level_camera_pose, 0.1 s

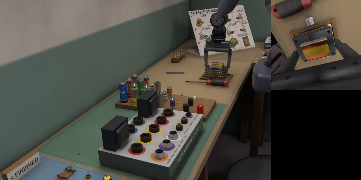R 376 463 1435, -1 100 0, -89 -1 46, 100. Base. Camera 1329, -2 37 93, 100 7 0
R594616609499600500411499546100 B500500500

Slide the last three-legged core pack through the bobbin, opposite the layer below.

R594616609499600500411499546110
